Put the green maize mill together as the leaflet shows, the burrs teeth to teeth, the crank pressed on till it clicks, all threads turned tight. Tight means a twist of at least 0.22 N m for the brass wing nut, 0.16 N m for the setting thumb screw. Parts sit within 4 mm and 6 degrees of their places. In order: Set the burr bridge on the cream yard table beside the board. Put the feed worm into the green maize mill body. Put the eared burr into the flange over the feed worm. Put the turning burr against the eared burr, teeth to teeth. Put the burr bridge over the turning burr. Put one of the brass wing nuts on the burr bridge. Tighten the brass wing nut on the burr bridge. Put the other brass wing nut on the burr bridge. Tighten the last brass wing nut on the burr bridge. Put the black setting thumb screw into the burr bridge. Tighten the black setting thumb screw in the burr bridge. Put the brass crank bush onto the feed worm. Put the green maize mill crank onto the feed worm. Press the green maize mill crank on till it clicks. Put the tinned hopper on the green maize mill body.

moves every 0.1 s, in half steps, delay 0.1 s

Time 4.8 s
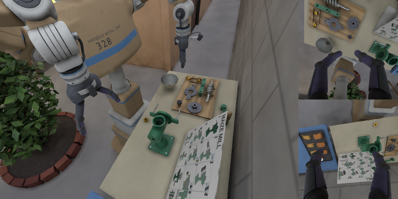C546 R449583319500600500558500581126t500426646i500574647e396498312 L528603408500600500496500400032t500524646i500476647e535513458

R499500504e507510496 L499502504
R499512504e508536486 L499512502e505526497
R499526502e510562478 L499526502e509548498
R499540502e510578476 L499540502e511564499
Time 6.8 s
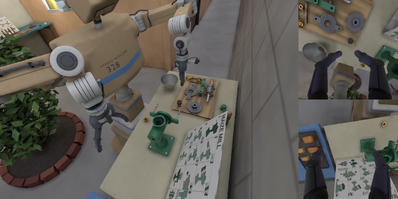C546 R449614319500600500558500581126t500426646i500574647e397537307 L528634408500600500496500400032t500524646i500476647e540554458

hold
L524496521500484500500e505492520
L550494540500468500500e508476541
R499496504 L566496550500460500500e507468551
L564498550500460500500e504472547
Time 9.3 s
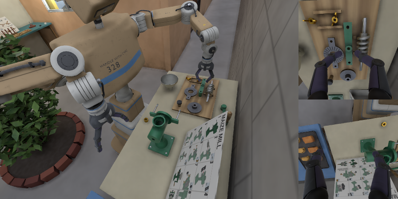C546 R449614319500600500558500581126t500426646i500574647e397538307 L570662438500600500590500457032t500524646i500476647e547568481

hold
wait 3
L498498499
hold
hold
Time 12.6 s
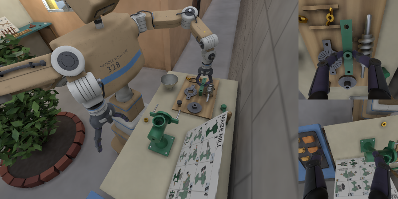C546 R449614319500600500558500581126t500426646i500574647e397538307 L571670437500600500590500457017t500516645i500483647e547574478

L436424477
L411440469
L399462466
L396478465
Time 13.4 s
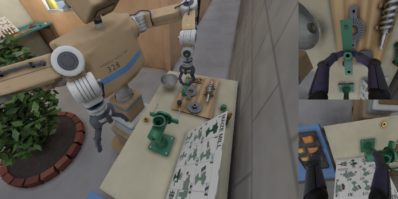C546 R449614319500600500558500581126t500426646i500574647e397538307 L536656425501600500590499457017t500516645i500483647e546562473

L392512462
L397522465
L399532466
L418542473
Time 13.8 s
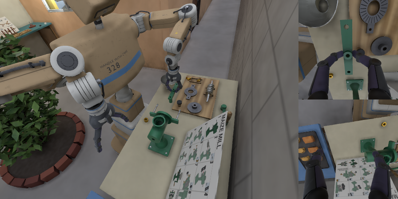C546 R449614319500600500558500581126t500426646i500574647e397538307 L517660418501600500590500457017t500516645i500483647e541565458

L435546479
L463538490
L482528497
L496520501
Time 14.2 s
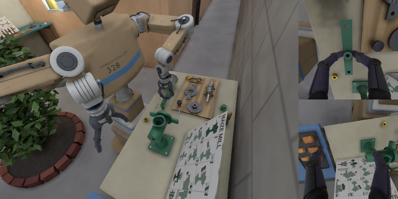C546 R448614319500600500558500581126t500426646i500574647e397538307 L504670413500600500590500457017t500516645i500483647e536574446

L499514504
L499508502
L499504502
L499508502
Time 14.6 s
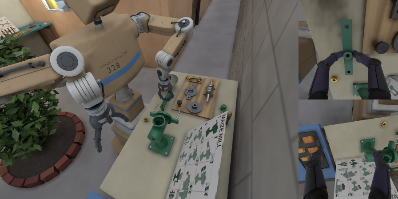C546 R449614319500600500558500581126t500426646i500574647e397538307 L503673412500600500590500457017t500516645i500483647e535577445

L499514504
L499514504
L499510502
L499504502
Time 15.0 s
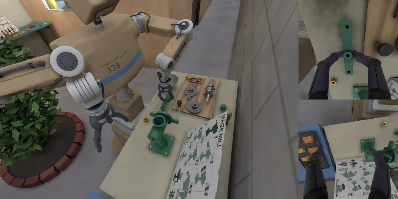C546 R448614319500600500558500581126t500426646i500574647e397538307 L503676412500600500590500457017t500516645i500483647e535579445

hold
hold
L499500504t500487495i500520492
Lt500499500i500501500
Lt500502500i500498500
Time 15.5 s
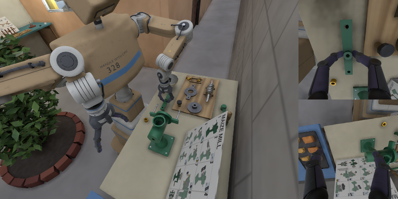C546 R448614319500600500558500581126t500426646i500574647e397538307 L503677412500600500590500457018t500517646i500482647e535580445

Lt500504500i500496500
Lt500510500i500490500
L499498502t500521499i500482499
Lt500516500i500485500
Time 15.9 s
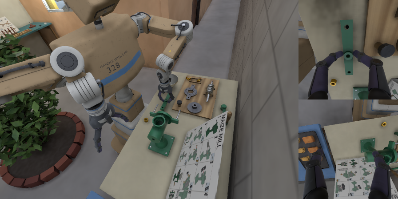C546 R448614319500600500558500581126t500426646i500574647e397538307 L503677413500600500590500457029t500523646i500477647e535580445

Lt500508500i500491500
hold
hold
L511478505498500501500
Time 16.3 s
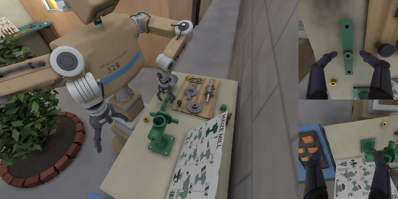C546 R448614319500600500558500581126t500426646i500574647e397538307 L503677412500600500590500457058t500538646i500464647e535580445

L532446510496500501500
L561432518493500502500
L589446523491500504500e541452587
L608464528490500506500e540464599
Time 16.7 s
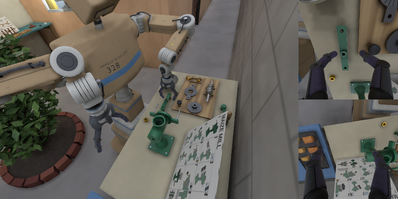C546 R448614319500600500558500581126t500426646i500574647e397538307 L507671413500600498590499457058t500538646i500463647e539574452

L614474530490500506500
L616478530488500505500
L612478529488500505500
L614480530488500505500
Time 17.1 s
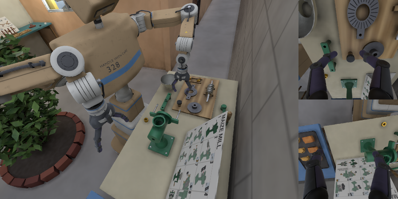C546 R449614319500600500558500581126t500426646i500574647e397538307 L532663419495599490590500456058t500538646i500463647e546568472

L615484528488500505500
L615488528489500503500
L615490528489500503500
L610494529489498503500
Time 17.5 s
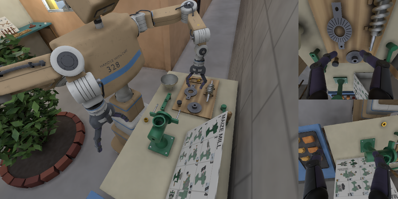C546 R449614319500600500558500581126t500426646i500574647e397538307 L556660424491598482590501456058t500538646i500463647e547567484

L605500527489498503500
L585506522491500502500
L558512515
L531514508496500499500
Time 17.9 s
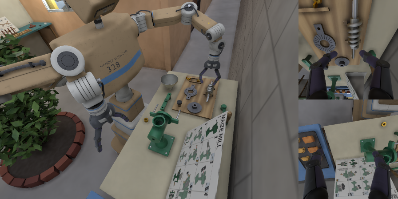C546 R449614319500600500558500581126t500426646i500574647e397538307 L577661429487596475590501457058t500538646i500463647e547570481

L512516503
L501512502
L498508501
hold
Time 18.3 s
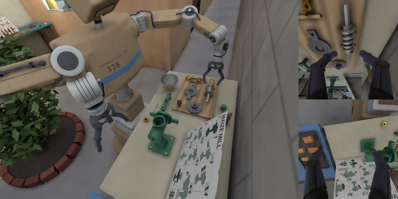C546 R449614319500600500558500581126t500426646i500574647e397538307 L581664430487595473590500456058t500538646i500463647e547573478

hold
hold
L496534501
L496568501502498501500
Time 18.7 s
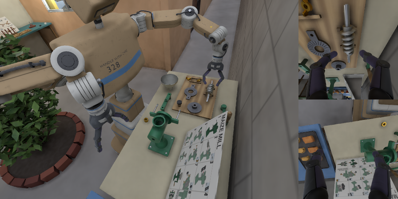C546 R449614319500600500558500581126t500426646i500574647e397538307 L582665430488596473590500457058t500538646i500463647e547574478

L496574501
L498552499501500498500
L498524501
hold
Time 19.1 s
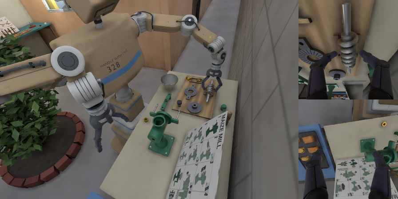C546 R449614319500600500558500581126t500426646i500574647e397538307 L581678430487596474590500457058t500538646i500463647e545583473

hold
hold
Lt500495500i500505500
hold
Lt500495500i500505500
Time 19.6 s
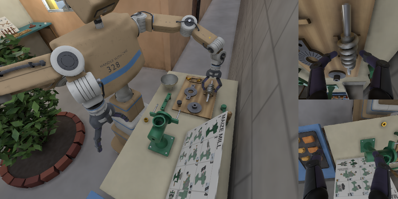C546 R449614319500600500558500581126t500426646i500574647e397538307 L581679430488596474590500457056t500537646i500464647e545583473

Lt500495500i500505500
Lt500495500i500505500
Lt500495500i500506500
Lt500500499i500502500
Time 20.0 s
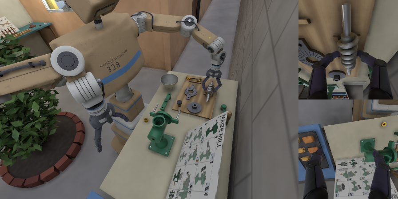C546 R449614319500600500558500581126t500426646i500574647e397538307 L581679430488596474590500457045t500531646i500469647e545583473

Lt500485496i500523493
Lt500469488i500543479
Lt500459479i500554464
Li500553465
Lt500460479i500554465
hold
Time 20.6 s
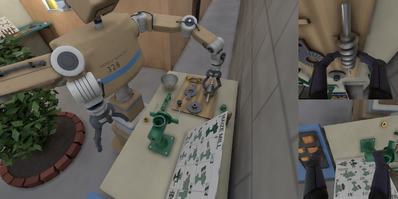C546 R449614319500600500558500581126t500426646i500574647e397538307 L581679430488596474590500457038t500527645i500473646e545584473

hold
hold
hold
L495494503
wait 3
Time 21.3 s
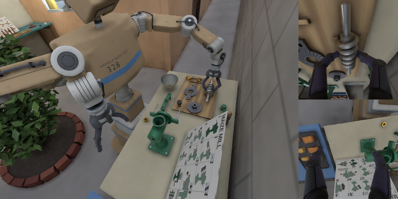C546 R449614319500600500558500581126t500426646i500574647e397538307 L581679430488596474590500457038t500527645i500473646e545583473

L496462501
L492428498
L470406488
Re506500502 L441408481e506434539
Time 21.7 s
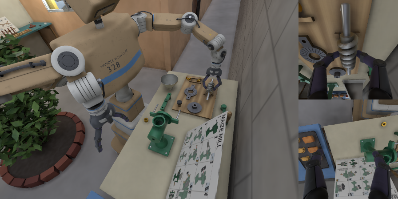C546 R449614319500600500558500581126t500426646i500574647e397538307 L581673430488596474590500457038t500527645i500473646e546579476

L417420468e503442536
L403434460
L396450456
L394460454
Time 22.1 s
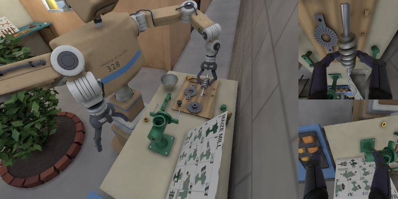C546 R449614319500600500558500581126t500426646i500574647e397537307 L567657424489596474590499457038t500527645i500473646e547567485

L395466452
L392470447
L394474448
L395476444
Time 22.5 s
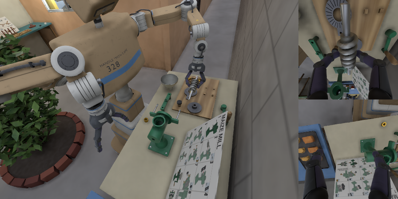C546 R449614319500600500558500581126t500426646i500574647e397537307 L546651414489596474590499457038t500527645i500473646e547565483

L398478440e488490427
L399480436e481486414
L411484438
L425486439
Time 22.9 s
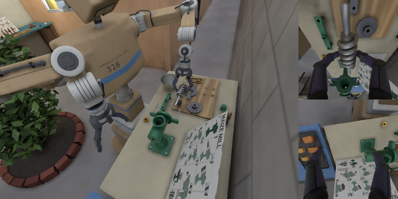C546 R449614319500600500558500581126t500426646i500574647e397538307 L525648402488596474590500457038t500527645i500473646e545563469

L450492454
L469494467
L483494477500500500500
L490494483
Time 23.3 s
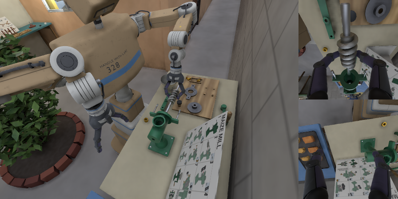C546 R448614319500600500558500581126t500426646i500574647e397537307 L513647391488596475590500457038t500527645i500473646e541563457

L494494490
hold
L499496502
hold
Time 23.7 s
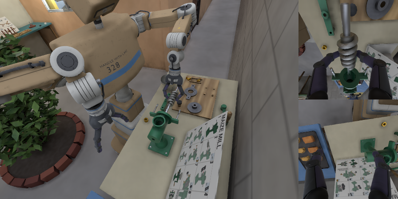C546 R448614319500600500558500581126t500426646i500574647e397538307 L512647388488596475590500457038t500527645i500473646e539563454

hold
L499494504
L498494501
L493494486
L486492467
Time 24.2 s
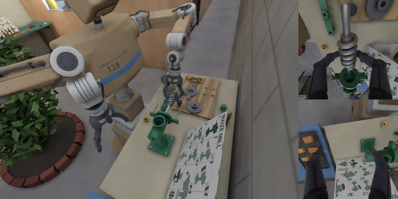C546 R449614319500600500558500581126t500426646i500574647e397538307 L512647388488596475590500457038t500527645i500473646e539563453

L474492448
L467494436
L467496438
L472494449
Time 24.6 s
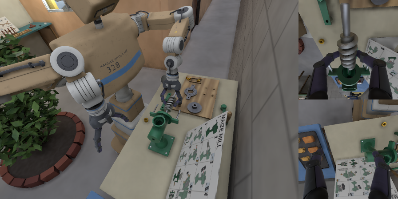C546 R449614319500600500558500581126t500426646i500574647e397537307 L507647376488596475590500457038t500527645i500473646e534563444

L480494464
L483494469
L482494466498500501500
L479494461
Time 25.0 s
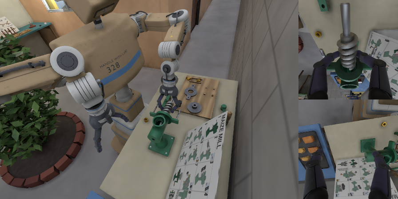C546 R449614319500600500558500581126t500426646i500574647e397537307 L503647368488596475590500457038t500527645i500473646e527564436

L482494466
L486494476
L492494490
hold
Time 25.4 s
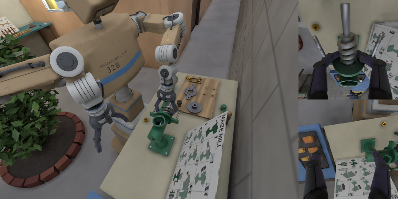C546 R448614319500600500558500581126t500426646i500574647e397537307 L499647360487596475590501457038t500527645i500473646e522565430

hold
hold
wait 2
L501496504
L503496505
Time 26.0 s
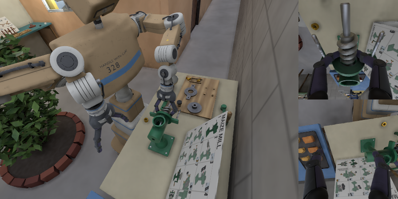C546 R448614319500600500558500581126t500426646i500574647e397537307 L499647360487596474590500457038t500527645i500473646e521565429

L503496505
hold
hold
L499498504t500479492i500532487
Lt500501500i500501500
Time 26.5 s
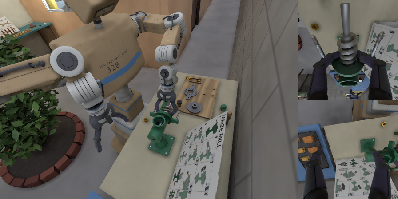C546 R448614319500600500558500581126t500426646i500574647e397537307 L500647360487596474590500457038t500527645i500473646e521565430

Lt500502500i500498500
Lt500504500i500497500
Lt500507500i500494500
Lt500507501i500494500
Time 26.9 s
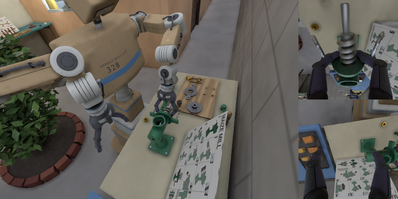C546 R448614319500600500558500581126t500426646i500574647e397537307 L500647360487596474590500457043t500530645i500470647e521565430

Lt500504501i500496500
hold
L509500523
L525502556
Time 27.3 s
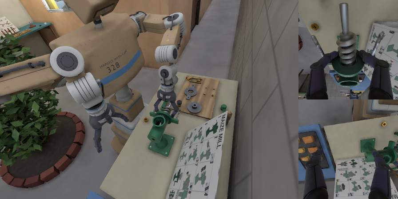C546 R448614319500600500558500581126t500426646i500574647e397537307 L500647360487596474590500457055t500536646i500464647e521565430

L536504577e553494557
L537504580e552496561
L527504563
L516502543
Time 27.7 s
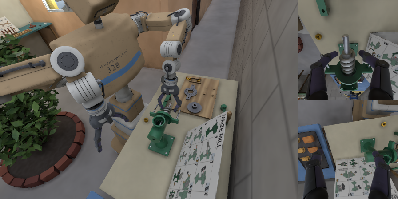C546 R449614319500600500558500581126t500426646i500574647e397537307 L506648373488596474590500457055t500536646i500464647e531564440

L508500525
L505496514
L504496509
hold
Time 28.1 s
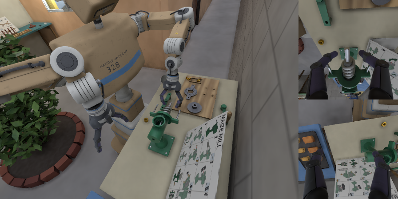C546 R448614319500600500558500581126t500426646i500574647e397537307 L508648379487596474590500457055t500536646i500464647e535564445

hold
hold
L498498506t500494500i500506500
L497498510t500488500i500512500
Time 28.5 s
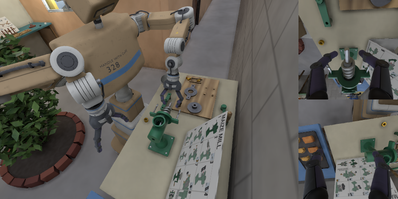C546 R448614319500600500558500581126t500426646i500574647e397537307 L509648379487596474590500457055t500536646i500464647e535564446

Lt500488500i500512500
L498498506t500489500i500512500
Lt500490497i500515496
Lt500496500i500504500
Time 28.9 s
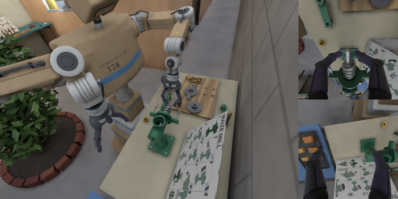C546 R448614319500600500558500581126t500426646i500574647e397537307 L508648380487596474590500457026t500521646i500479647e536564446

Lt500489496i500515494
Lt500479491i500529486
Lt500498502i500496502
Lt500498500i500504500
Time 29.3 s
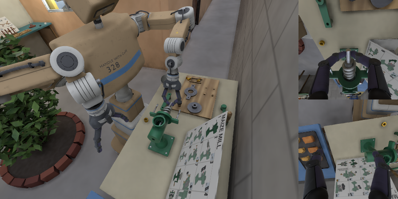C546 R448614319500600500558500581126t500426646i500574647e397537307 L508649380487596474590500457008t500513644i500488644e536565446

Lt500483491i500526486
Lt500470480i500544468
Lt500468477i500545463
Lt500467477i500546463
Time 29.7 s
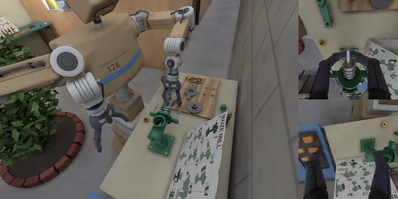C546 R448614319500600500558500581126t500426646i500574647e397537307 L508649380487596474590500457007t500512644i500489644e536565446

Lt500467478
Lt500468479
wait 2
L498488499
L497480495
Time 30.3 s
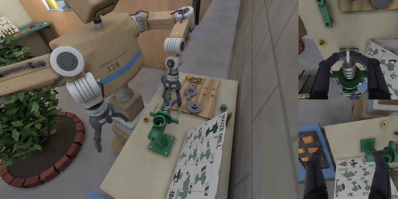C546 R448614319500600500558500581126t500426646i500574647e397537307 L508649380487596474590500457006t500511643i500489644e536565446

L493482486
L488490476
L485496471
L481498468
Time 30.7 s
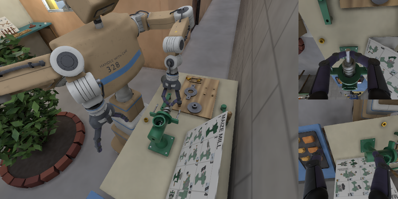C546 R448614319500600500558500581126t500426646i500574647e397537307 L508646378487596474590500457006t500511643i500489644e534563444

L479498461
L478498457
L476498457
L479498463
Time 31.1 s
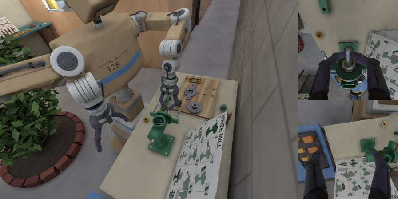C546 R448614319500600500558500581126t500426646i500574647e397537307 L504646369487596475590501457006t500511643i500489644e528564436

L487498478
L494498492
hold
hold
